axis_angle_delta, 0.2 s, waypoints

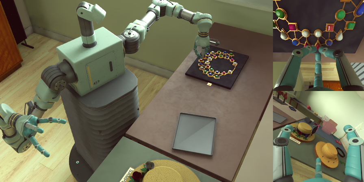R 314 -383 294, 90 43 -7, 43 -90 5, 142, tips 0 -82 147, 71 41 147, -71 41 147. L 154 664 59, 1 1 -100, 77 -63 0, 9, tips 0 9 146, 11 -8 147, -12 -8 148. Base. Camera 1154 -557 1222, -60 43 -68, 62 78 -6

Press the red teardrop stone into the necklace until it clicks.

right position: 0.0 0.0 0.0; rotation: 0.70 -0.71 0.10 0.1
left position: 0.8 -1.0 3.3; rotation: 0.22 -0.98 0.00 3.5; gripper: 4.5; thumb: 0.0 2.3 0.1; index: 1.9 -1.0 0.0; middle: -1.8 -0.9 -0.1
base: 0.0 0.0 0.0
